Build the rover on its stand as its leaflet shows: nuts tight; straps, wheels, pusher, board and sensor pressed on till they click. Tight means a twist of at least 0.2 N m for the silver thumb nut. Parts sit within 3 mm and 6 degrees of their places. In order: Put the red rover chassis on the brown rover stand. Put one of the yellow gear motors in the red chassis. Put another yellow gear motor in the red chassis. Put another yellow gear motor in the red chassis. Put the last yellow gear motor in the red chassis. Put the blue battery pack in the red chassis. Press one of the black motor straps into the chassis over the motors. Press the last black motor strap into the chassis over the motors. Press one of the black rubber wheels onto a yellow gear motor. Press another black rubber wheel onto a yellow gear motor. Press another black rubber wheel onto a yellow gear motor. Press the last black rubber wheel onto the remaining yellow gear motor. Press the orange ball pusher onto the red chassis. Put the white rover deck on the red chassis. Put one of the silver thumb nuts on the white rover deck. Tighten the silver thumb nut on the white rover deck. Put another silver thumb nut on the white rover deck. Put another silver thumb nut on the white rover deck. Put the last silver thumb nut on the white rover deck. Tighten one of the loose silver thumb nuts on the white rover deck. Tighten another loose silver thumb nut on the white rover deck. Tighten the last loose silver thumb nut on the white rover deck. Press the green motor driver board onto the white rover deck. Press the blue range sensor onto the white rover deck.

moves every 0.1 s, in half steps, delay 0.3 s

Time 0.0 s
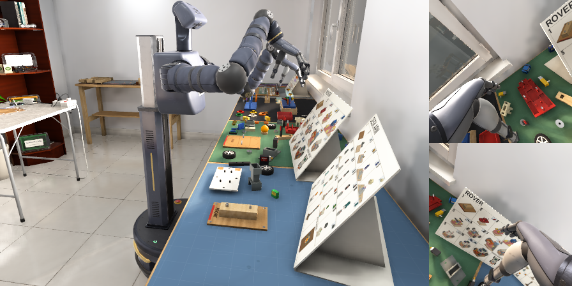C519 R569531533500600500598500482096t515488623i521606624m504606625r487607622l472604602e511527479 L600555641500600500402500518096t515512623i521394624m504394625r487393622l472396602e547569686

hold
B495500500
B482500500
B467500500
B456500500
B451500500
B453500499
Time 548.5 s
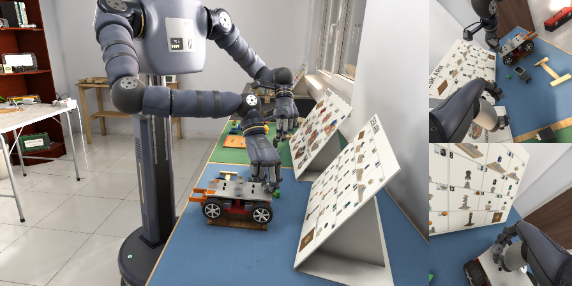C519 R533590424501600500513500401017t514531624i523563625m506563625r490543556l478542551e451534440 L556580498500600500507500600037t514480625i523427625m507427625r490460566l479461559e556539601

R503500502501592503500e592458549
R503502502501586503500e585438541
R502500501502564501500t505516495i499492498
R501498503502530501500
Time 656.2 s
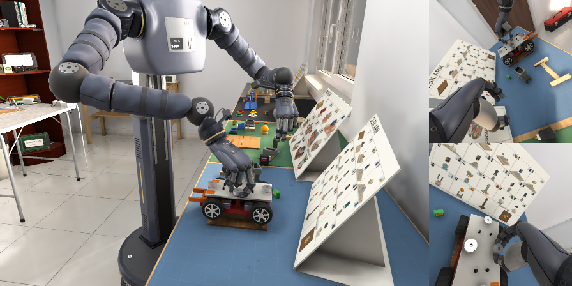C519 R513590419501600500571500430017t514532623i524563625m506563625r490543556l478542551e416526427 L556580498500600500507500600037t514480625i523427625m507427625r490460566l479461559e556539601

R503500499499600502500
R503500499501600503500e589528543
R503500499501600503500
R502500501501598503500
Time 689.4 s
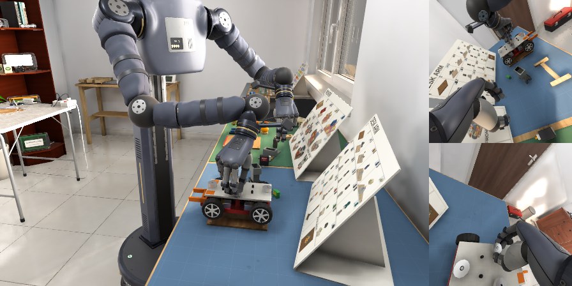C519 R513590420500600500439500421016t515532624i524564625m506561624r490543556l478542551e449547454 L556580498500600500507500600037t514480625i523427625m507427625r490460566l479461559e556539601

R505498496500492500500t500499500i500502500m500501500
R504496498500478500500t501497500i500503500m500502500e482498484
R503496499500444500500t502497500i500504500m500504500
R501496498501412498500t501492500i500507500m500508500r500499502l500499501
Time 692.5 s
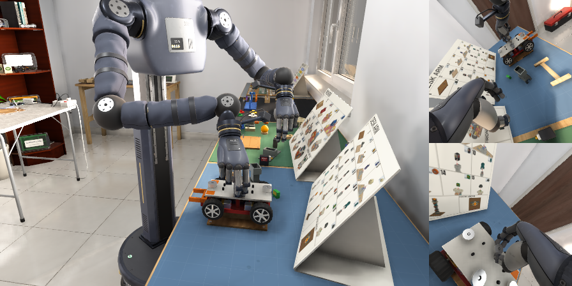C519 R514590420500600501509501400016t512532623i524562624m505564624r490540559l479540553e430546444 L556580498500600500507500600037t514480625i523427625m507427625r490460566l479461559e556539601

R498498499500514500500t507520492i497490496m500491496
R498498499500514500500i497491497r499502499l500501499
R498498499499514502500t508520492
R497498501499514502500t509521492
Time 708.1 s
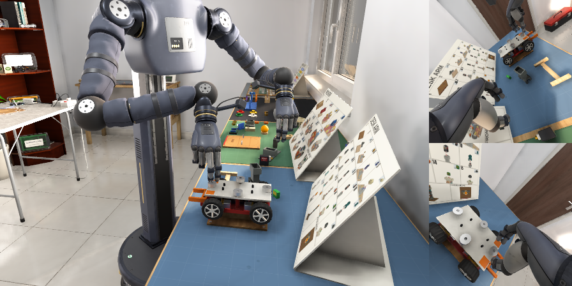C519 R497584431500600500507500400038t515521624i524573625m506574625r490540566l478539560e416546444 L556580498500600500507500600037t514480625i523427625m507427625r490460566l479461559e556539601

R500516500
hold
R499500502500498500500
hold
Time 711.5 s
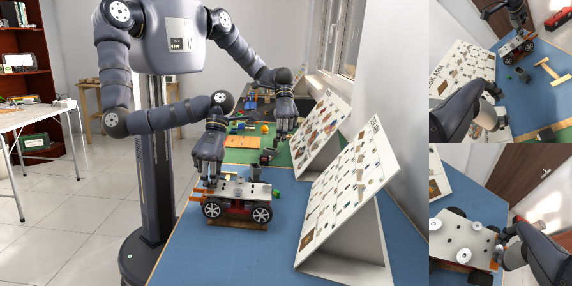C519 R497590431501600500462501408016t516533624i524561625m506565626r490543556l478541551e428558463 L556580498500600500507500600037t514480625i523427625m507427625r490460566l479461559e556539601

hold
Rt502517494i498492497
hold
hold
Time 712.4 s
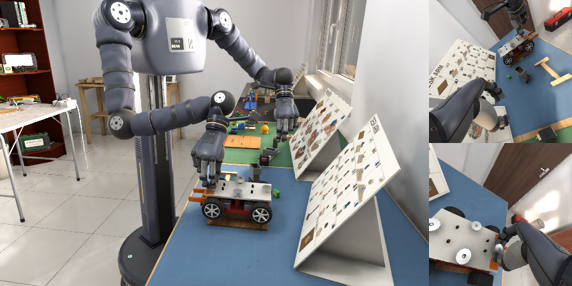C519 R497590431500600500460500408017t517532624i524562625m507565626r490543556l478541551e429560467 L556580498500600500507500600037t514480625i523427625m507427625r490460566l479461559e556539601

Rt500497500i499503500m500504500
Rt499492500i500507500m500507500r500499502l500499502
Rt499491500i499508500m500504499r501497503l500499504
Rt499493500i500505500r500498506l500499503
Rt499497500r500499504l501499505
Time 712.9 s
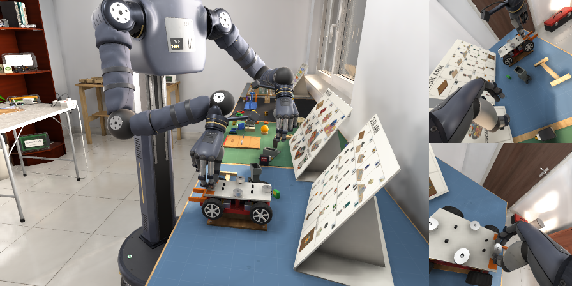C519 R496590431500600500460500408024t517529624i524566625m507569626r490543556l478541551e429560467 L556580498500600500507500600037t514480625i523427625m507427625r490460566l479461559e556539601

R500500500l501499504
Rr500500502l501499504
Rr500500502
R500492500r500500502e503502507
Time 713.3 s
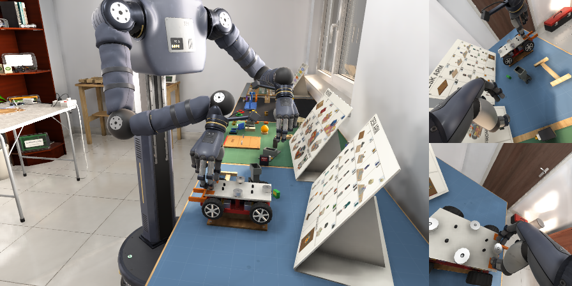C519 R496590432500600500460500408037t516521624i524573625m507573625r490540562l478540556e429560467 L556580498500600500507500600037t514480625i523427625m507427625r490460566l479461559e556539601

R500482500r500500502e509504515
R502474501r500500502e515508526
R500472500r500500502e519510535
R500480500e515508533
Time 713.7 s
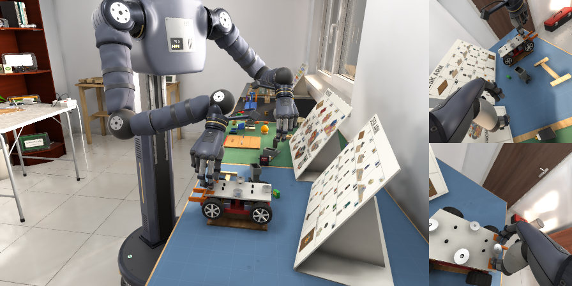C519 R497589431500600500460500408037t516521624i524572625m507573625r490540564l479539559e429560467 L556580498500600500507500600037t514480625i523427625m507427625r490460566l479461559e556539601

Re507504519
hold
hold
hold
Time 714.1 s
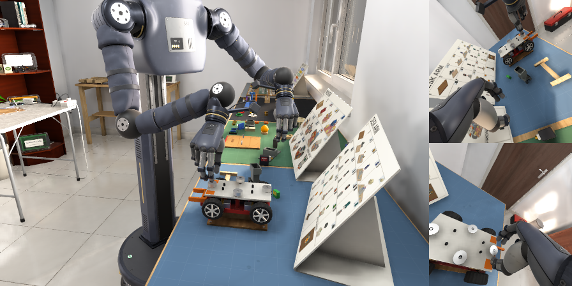C519 R497584432500600500460500408037t516521624i524572625m507573625r490540566l479539559e433562474 L556580498500600500507500600037t514480625i523427625m507427625r490460566l479461559e556539601

hold
hold
R522498506i500501500m500501500
R547498512
R565498516
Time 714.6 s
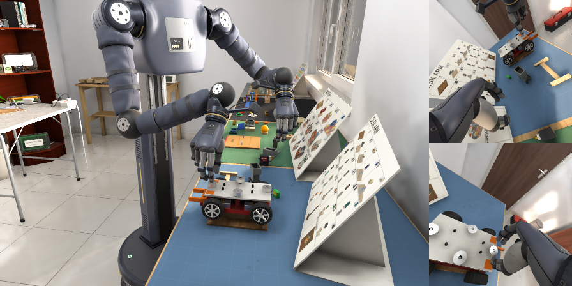C519 R497584431500600500460500408037t515521624i524572625m507573625r490540566l479539559e433562474 L556580498500600500507500600037t514480625i523427625m507427625r490460566l479461559e556539601

R573500519
R567498517
R551498513e542482493
R526500507e520488486
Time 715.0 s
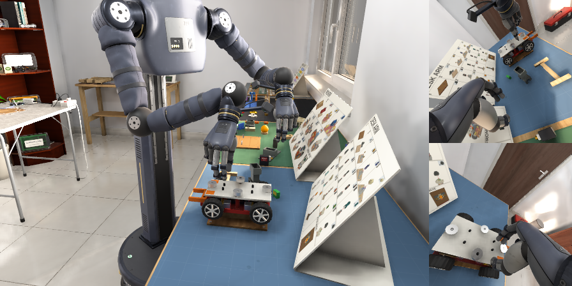C519 R507584434500600500460500408038t515521624i524573625m507573625r490540566l479539559e441560475 L556580498500600500507500600037t514480625i523427625m507427625r490460566l479461559e556539601

R506500501
hold
hold
hold
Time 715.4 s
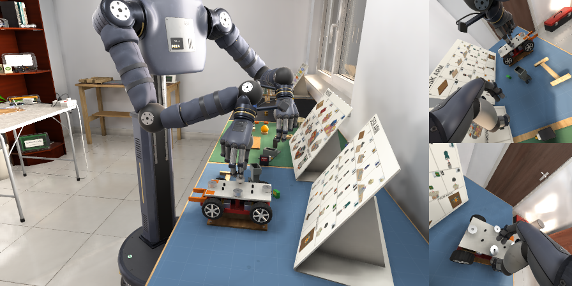C519 R516584436500600500460500408038t515521624i524573625m507573625r490540566l479539559e450557474 L556580498500600500507500600037t514480625i523427625m507427625r490460566l479461559e556539601

hold
R500500500
hold
hold
R500510500
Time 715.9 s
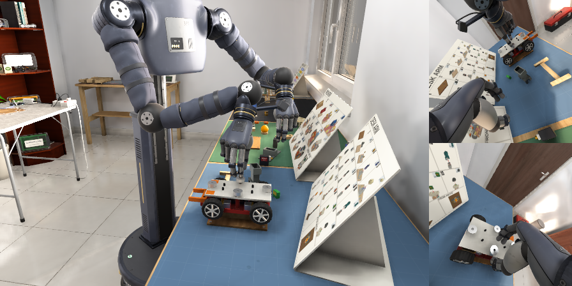C519 R516584436500600500460500408038t515521624i524573625m507573625r490540566l479539559e450557474 L556580498500600500507500600037t514480625i523427625m507427625r490460566l479461559e556539601

R501522498e494500491
R501528498e492500486
R499524497e493500489
R499514497e496500495
R500504500e498500499
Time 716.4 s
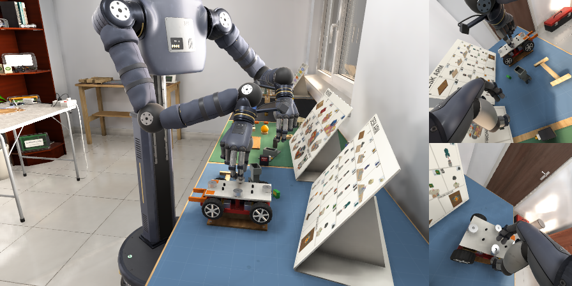C519 R517586436500600500460500408038t515521624i524573625m507573625r490540566l479539559e449557474 L556580498500600500507500600037t514480625i523427625m507427625r490460566l479461559e556539601

hold
hold
hold
R500500500500498500500i500499500m500499500
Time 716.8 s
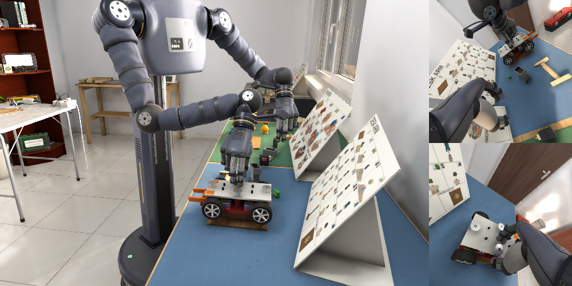C519 R517590436500600500460500408038t515521624i524573625m507573625r490540566l479539559e448557472 L556580498500600500507500600037t514480625i523427625m507427625r490460566l479461559e556539601

R500498500500490500500
R500496500500478500500
R498496499500446500500
R498498499500412500500e414506452
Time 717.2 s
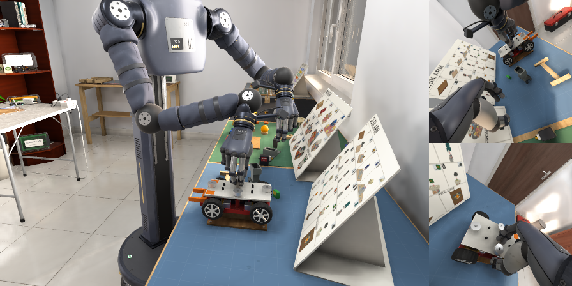C519 R517590436500600500463500407037t515521624i524573625m507573625r490540566l479539559e448557472 L556580498500600500507500600037t514480625i523427625m507427625r490460566l479461559e556539601

R496500500500396500500
R496500500501394498500
R497500501501394498500e407468426
R498500499501392498500
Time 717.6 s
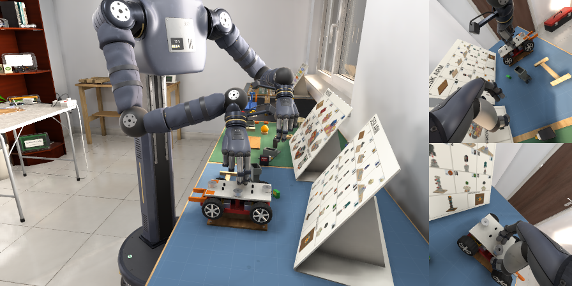C519 R517589436499600500519500402037t515521624i524572625m507573625r490540566l479539559e432558463 L556580498500600500507500600037t514480625i523427625m507427625r490460566l479461559e556539601

R499500497503392499500
R498498499503394499500
R499498497501400498500
R500498496501406498500
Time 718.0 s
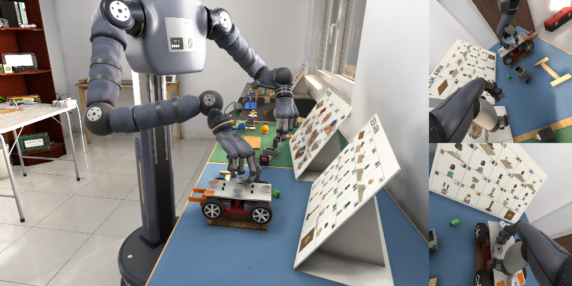C519 R516589436499600500579500438037t515521624i524572625m507573625r490540566l479539559e418552451 L556580498500600500507500600037t514480625i523427625m507427625r490460566l479461559e556539601

R500498496504408498500e513440445
R499498497503410499500e532432444
R500498496501412498500e547438454
R503498495501410498500
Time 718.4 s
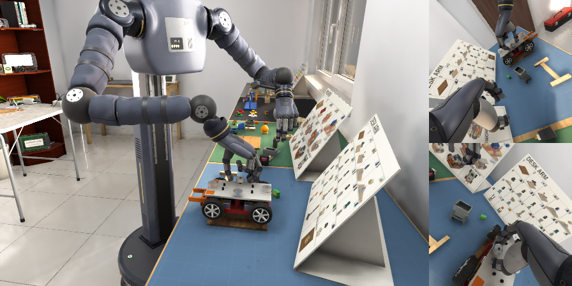C519 R516589436499600500599501517037t515521624i524572625m507573625r490540566l479539559e414536434 L556580498500600500507500600037t514480625i523427625m507427625r490460566l479461559e556539601

R504498498503408499500
R503498499502402501500
R503498499502396501500
R503498499502394501500
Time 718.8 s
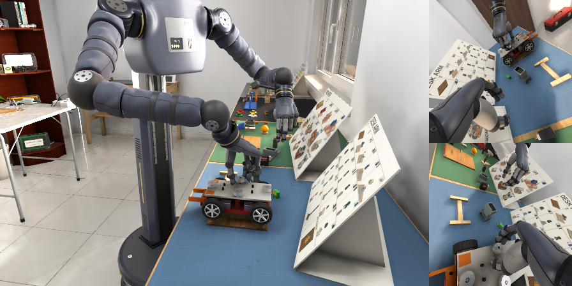C519 R516590435500600500566500575037t515521624i524572625m507573625r490540566l479539559e426528428 L556580498500600500507500600037t514480625i523427625m507427625r490460566l479461559e556539601

R503498502500392500500e614464521
R503498502499392502500
R503496499499394502500
R502498501499394502500
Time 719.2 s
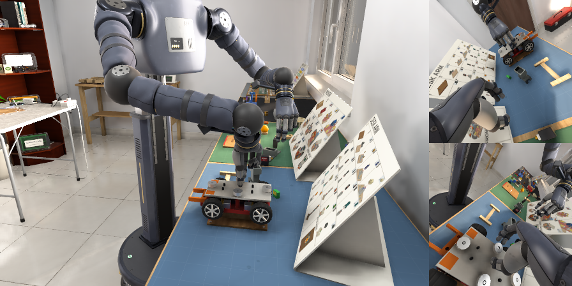C519 R517590435501600500493500600037t515521624i524572625m507573625r490540566l479539559e449523431 L556580498500600500507500600037t514480625i523427625m507427625r490460566l479461559e556539601

R500498500497400501500
R500500500496428502500e539482521
R500502500498460503500
R501502498499484502500
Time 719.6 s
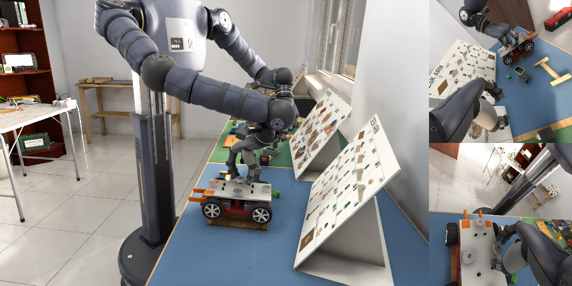C519 R517589435501600501424500566037t515521624i524572625m507573625r490540566l479539559e466518439 L556580498500600500507500600037t514480625i523427625m507427625r490460566l479461559e556539601

hold
hold
hold
hold
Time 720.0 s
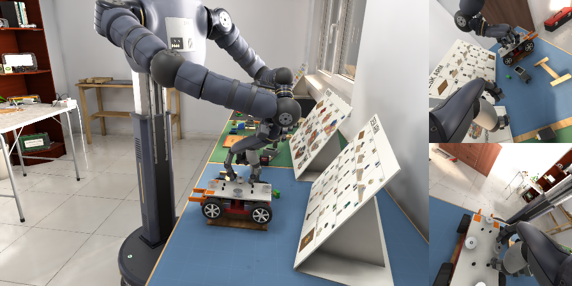C519 R517590435500600500414500551037t515521624i524572625m507573625r490540566l479539559e470516441 L556580498500600500507500600037t514480625i523427625m507427625r490460566l479461559e556539601

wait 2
R498500499t500508500i500493500m500492500
Rt500511500i500489500m500489500
R497500501500502500500t500503500i500499500m500499500
Rt501510497i499497499m499496498r500500498l500500499
R501500498500508500500t502520493i498492497m499492496r500500497l501500497
R501500498500516500500t503531487i498483495m499484494r500500497
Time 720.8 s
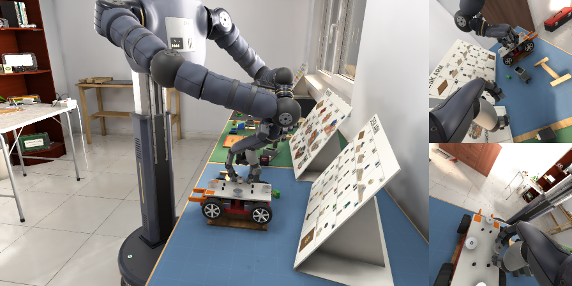C519 R517590435500600500414500551022t515529624i524566625m507566626r490540566l479539559e469516441 L556580498500600500507500600037t514480625i523427625m507427625r490460566l479461559e556539601

R500500500500530500500t502523491i498487496m500486495r500500497l501501497
R500500500500550500500i498487496r500500497l501500497
R498500499501576498500t502523491r500500497l500500498
R498502499499598497500r500500497l500500498
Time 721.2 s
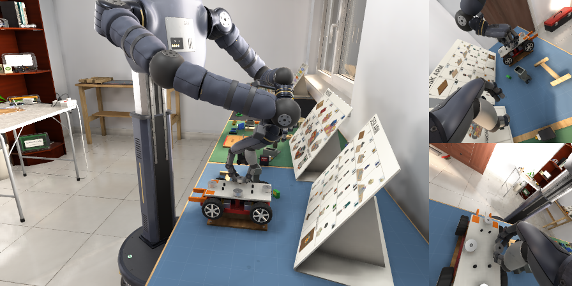C519 R517590435500600500419500559016t516534623i524564625m506565624r490540563l479539557e469517440 L556580498500600500507500600037t514480625i523427625m507427625r490460566l479461559e556539601

R498502499500606500500t502524490i498487496r500501497l500500498e410522456
R498500499500608500500
R500502500500610500500t502523491i498488496r500501498l500501498
R500502500501610498500e384522476
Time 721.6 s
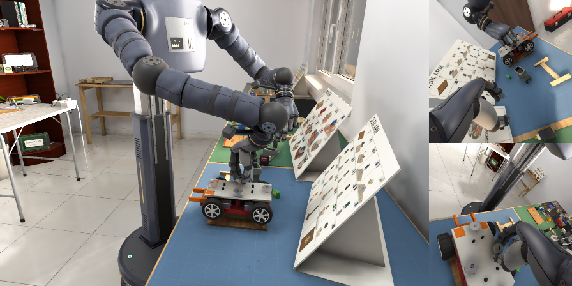C519 R516590435500600500478500598016t516533623i524564625m507565624r490540559l479539553e454521433 L556580498500600500507500600037t514480625i523427625m507427625r490460566l479461559e556539601

R498502499499608497500
R500502500498606499500t502521492i498489497m499489496r500501499l500501499
R500502500500598500500
R500502500501588498500
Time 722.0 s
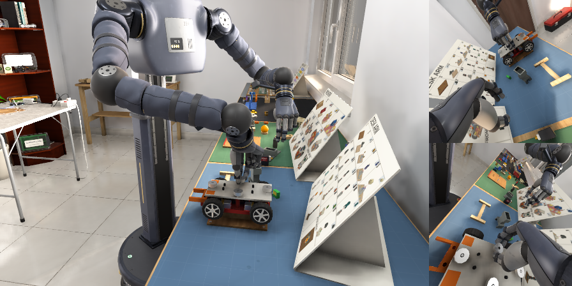C519 R516590435499600500557501582016t516533623i524564625m507564624r490541557l478540552e430526427 L556580498500600500507500600037t514480625i523427625m507427625r490460566l479461559e556539601

R500502500498580499500t501520493r499501499l500501500e451510507
R499504502498578499500m500491496
R501504503500578500500t500519493i499490497
R500504500500582500500r500501500
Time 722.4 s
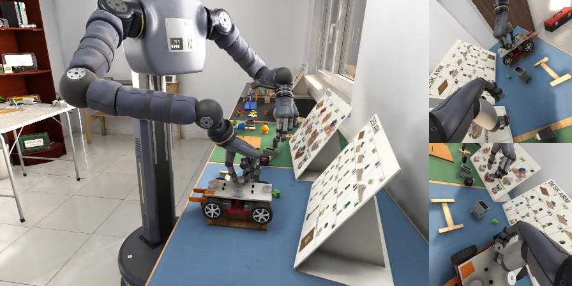C519 R516590435499600500594500535016t517533623i523564625m506564624r490542556l478541551e418526427 L556580498500600500507500600037t514480625i523427625m507427625r490460566l479461559e556539601

R502504501500592500500
R502502501500600500500
R503502499499606502500
R503504499499610502500
